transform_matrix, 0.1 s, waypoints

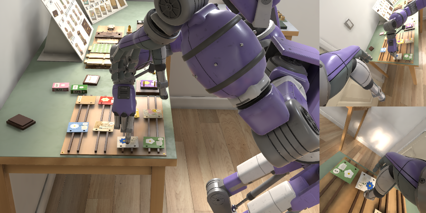R 462 97 43, 0 2 -100, -1 100 2, 41, tips 15 8 124, 15 85 125, 6 43 74, -10 40 66. L 421 340 322, -1 -1 -100, -67 75 0, 96, tips 15 12 123, 21 -106 124, 4 -106 125, -13 -107 122. Base. Camera 417 1060 676, -4 -87 -49, -100 2 4
right matrix: -1.000 -0.014 -0.002 0.462 -0.014 1.000 0.019 0.097 0.001 0.019 -1.000 0.043; gripper: 0.041; thumb: 0.015 0.008 0.124; index: 0.015 0.085 0.125; middle: 0.006 0.043 0.074; ring: -0.010 0.040 0.066
left matrix: -0.745 -0.667 -0.005 0.421 -0.667 0.745 -0.009 0.340 0.010 -0.003 -1.000 0.322; gripper: 0.096; thumb: 0.015 0.012 0.123; index: 0.021 -0.106 0.124; middle: 0.004 -0.106 0.125; ring: -0.013 -0.107 0.122
base: 0.000 0.000 0.000

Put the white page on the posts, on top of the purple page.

right matrix: -1.000 -0.017 -0.003 0.462 -0.017 1.000 0.017 0.098 0.003 0.017 -1.000 0.021; thumb: 0.015 0.010 0.124; index: 0.015 0.083 0.125; ring: -0.010 0.040 0.065
left matrix: -0.740 -0.673 -0.006 0.421 -0.673 0.740 -0.006 0.340 0.008 -0.001 -1.000 0.322
base: 0.000 0.000 0.001
